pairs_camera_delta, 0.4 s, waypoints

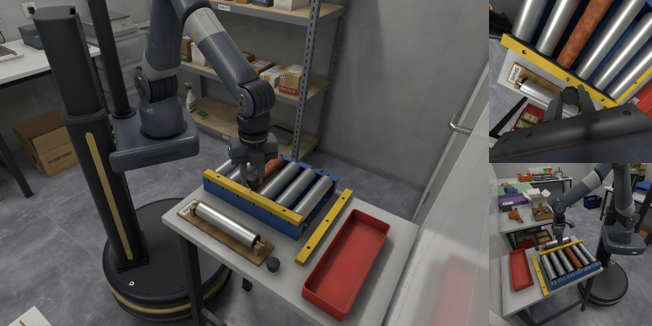R 19 42 802, -1 80 61, 97 -13 19, 30. Base. Camera 1430, 1 -79 -61

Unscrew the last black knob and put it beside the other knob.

position x=+23 y=+24 z=-52 rotation rx=-0.2 ry=+31.9 rz=+24.1 grip=-29 | base forward=+0 left=+0 turn_left=+0.0
